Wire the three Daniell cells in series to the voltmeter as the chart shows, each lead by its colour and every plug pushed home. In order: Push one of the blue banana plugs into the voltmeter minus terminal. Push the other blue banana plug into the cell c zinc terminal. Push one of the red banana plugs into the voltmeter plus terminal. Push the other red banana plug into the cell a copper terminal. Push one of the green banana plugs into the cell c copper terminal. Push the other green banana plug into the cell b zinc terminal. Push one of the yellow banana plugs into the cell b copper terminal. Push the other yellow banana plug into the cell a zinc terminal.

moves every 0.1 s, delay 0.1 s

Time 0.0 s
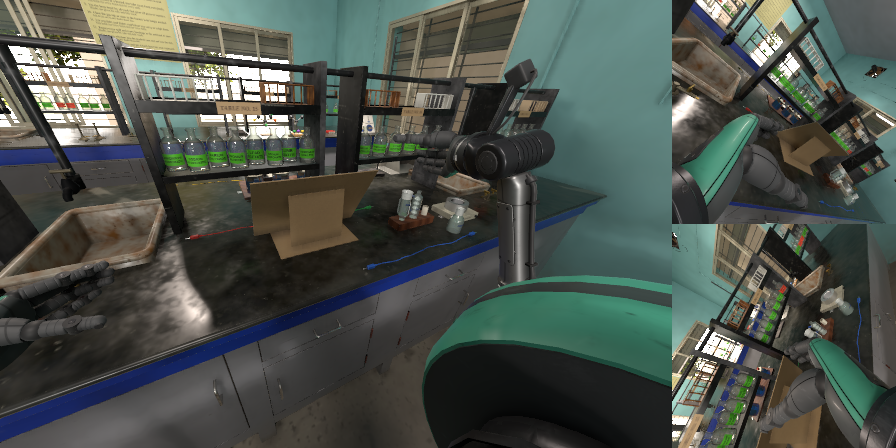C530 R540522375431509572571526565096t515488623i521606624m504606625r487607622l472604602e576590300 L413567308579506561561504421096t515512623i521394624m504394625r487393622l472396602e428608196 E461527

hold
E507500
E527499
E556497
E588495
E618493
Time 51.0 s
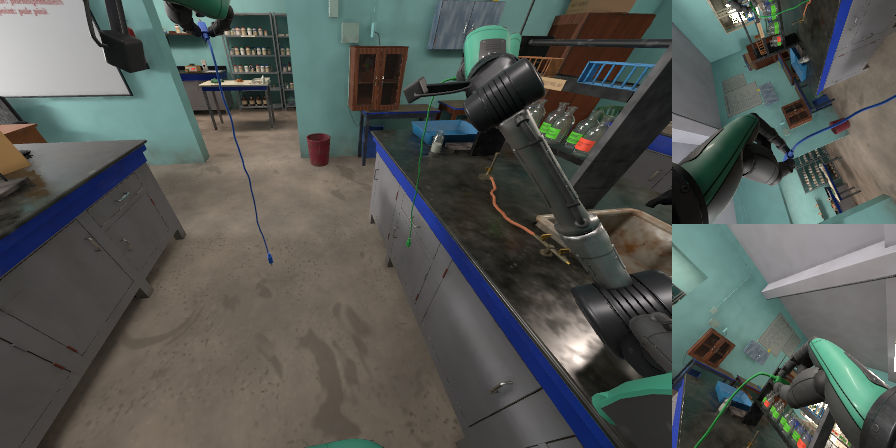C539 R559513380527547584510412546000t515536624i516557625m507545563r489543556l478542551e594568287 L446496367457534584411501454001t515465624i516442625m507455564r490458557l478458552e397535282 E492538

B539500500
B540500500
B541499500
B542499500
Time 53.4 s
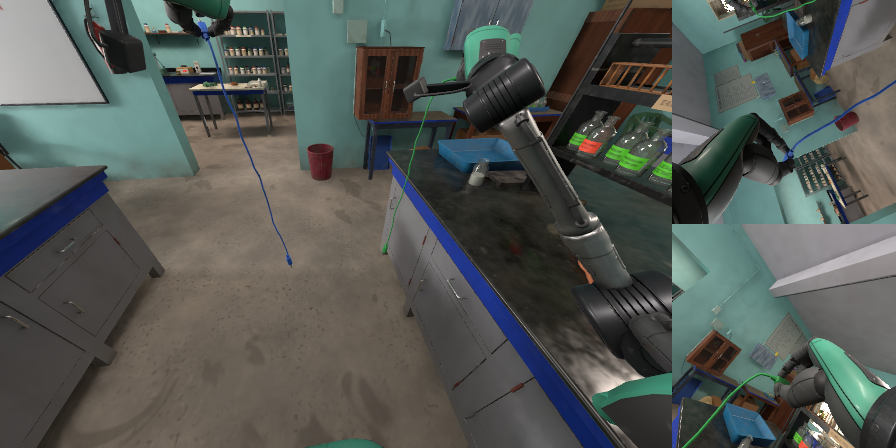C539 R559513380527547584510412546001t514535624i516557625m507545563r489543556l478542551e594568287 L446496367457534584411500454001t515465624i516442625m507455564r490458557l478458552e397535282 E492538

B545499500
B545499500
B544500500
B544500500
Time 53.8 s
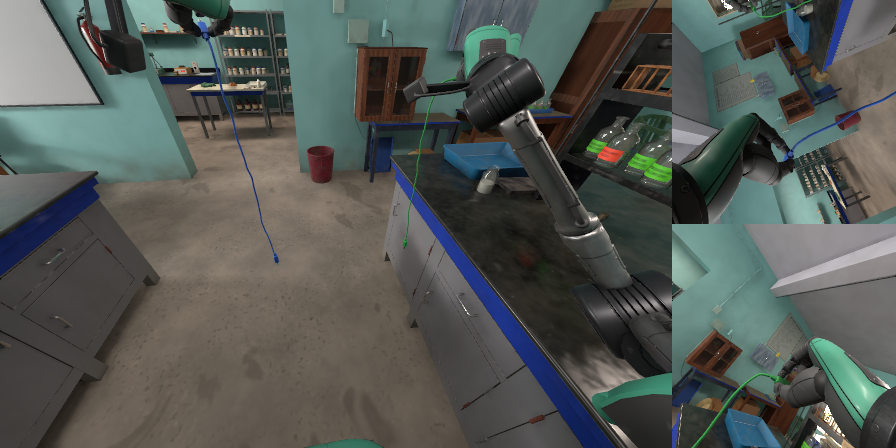C539 R559513380527547584510412546001t514535624i516557625m507545563r489543556l478542551e595568287 L446496367457534584411501454001t515465624i516442625m507455564r490458557l478458552e397535282 E492538

B543499500
B542499500
B540500500
B539500500
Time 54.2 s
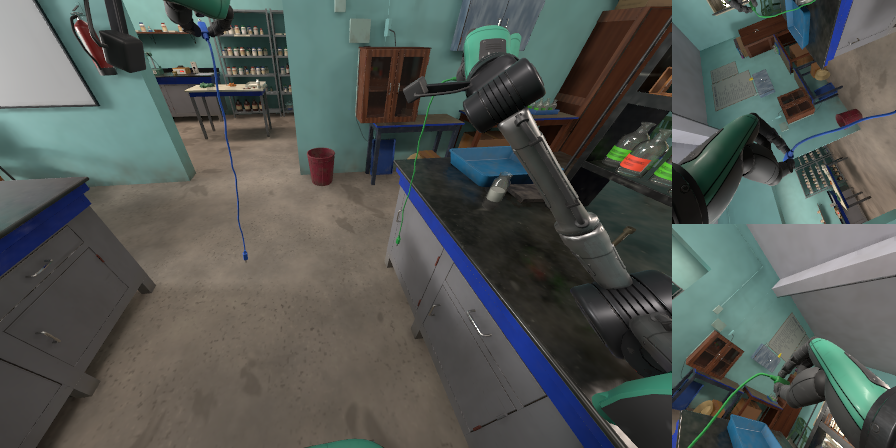C539 R559513380527547584510412546001t514535624i516557625m507545563r489543556l478542551e595568287 L446496367457534584411501454001t515465624i516442625m507455564r490458557l478458552e397535282 E492538

B539499500
B538499500
B536500500
B535500500
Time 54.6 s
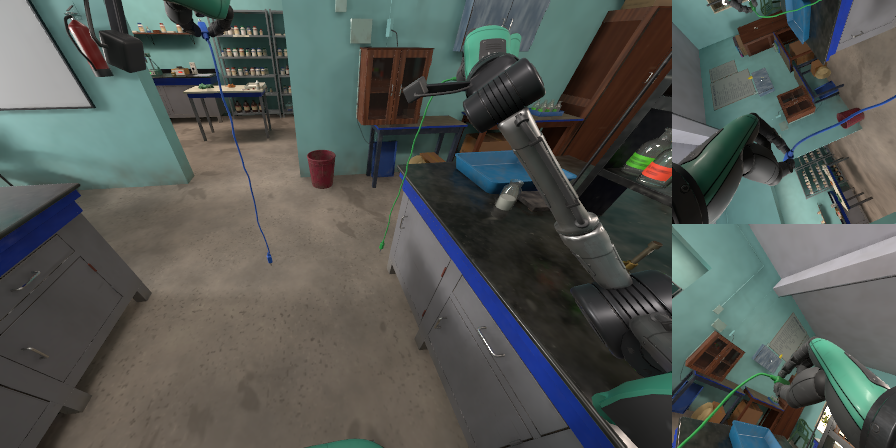C539 R559513380527547584510412546001t514535624i516557625m507545563r489543556l478542551e594568287 L446496367457534584411501454001t515465624i516442625m507455564r490458557l478458552e397535282 E492538

B534500499
B533500499
B531500500
B530499500
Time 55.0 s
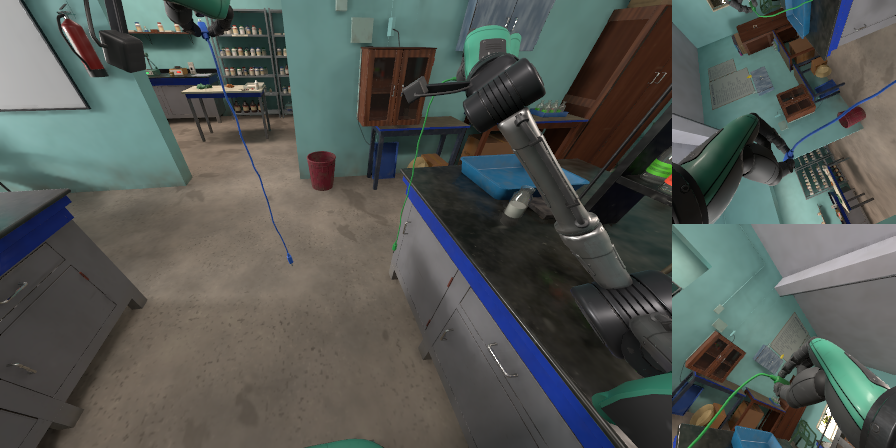C539 R559513380527547584510412546001t514535624i516557625m507545563r489543556l478542551e594568287 L446496367457534584411500454001t515465624i516442625m507455564r490458557l478458552e397535282 E492538

B528499500
B527500500
B525500500
B524500500
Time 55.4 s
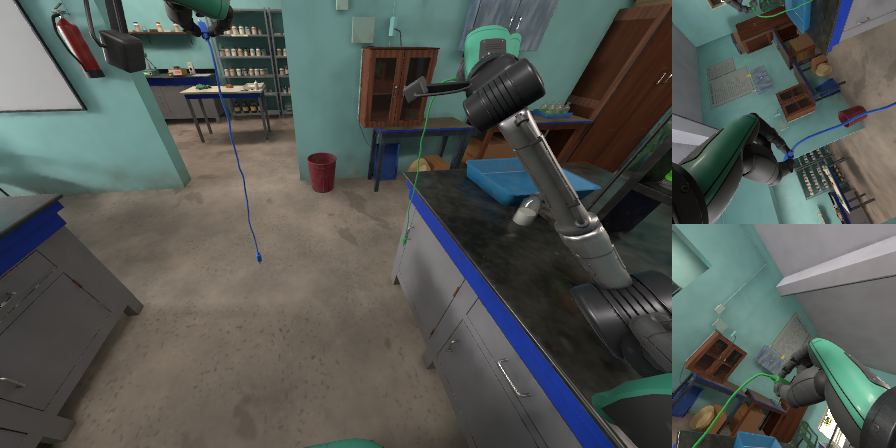C539 R559514380527547584510412546001t515535624i516557625m507545563r489543556l478542551e594568287 L446496367457534584411500454001t515465624i516442625m507455564r490458557l478458552e397535282 E492538

B522500500
B521500500
B519499500
B517500500
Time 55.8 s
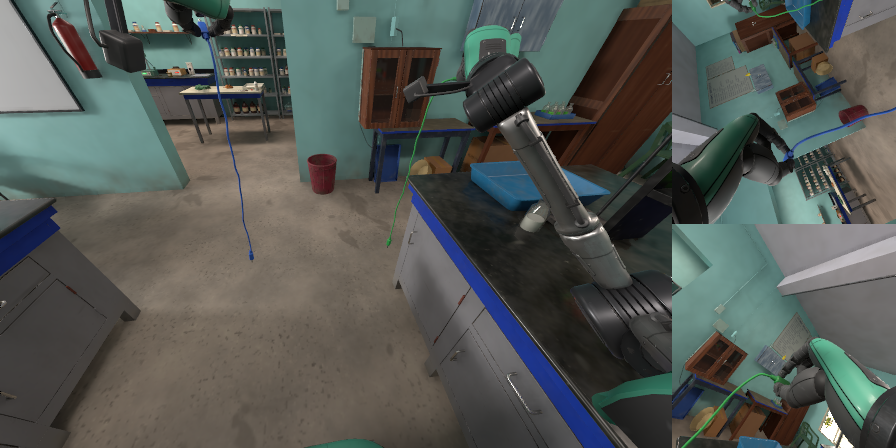C539 R559513380527547584510412546001t515535624i516557625m507545563r489543556l478542551e595568287 L446496367457534584411501454001t515465624i516442625m507455564r490458557l478458552e397535282 E492538

B515500500
B514500500
B512499500
B510500500
